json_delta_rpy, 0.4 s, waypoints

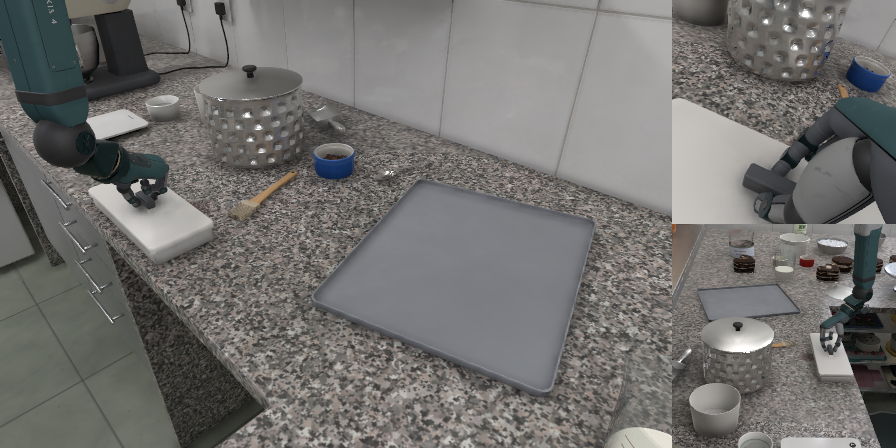R 411 322 52, -7 41 -91, 99 17 -1, 9, tips 17 30 124, 17 63 125, 7 44 65. Base. Camera 310 -519 498, 43 71 -56, 84 -53 -3

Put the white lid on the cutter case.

{"arm": {"position": {"x": -0.7, "y": -0.1, "z": 15.1}, "rotation": {"roll": -0.1, "pitch": 0.1, "yaw": 0.0}, "grip": 0.42, "thumb": {"thumb_x": -3.3, "thumb_y": -22.4, "thumb_z": 0.2}, "index": {"index_x": -2.7, "index_y": 21.8, "index_z": 0.0}, "middle": {"middle_x": -0.2, "middle_y": -0.5, "middle_z": 9.0}}}
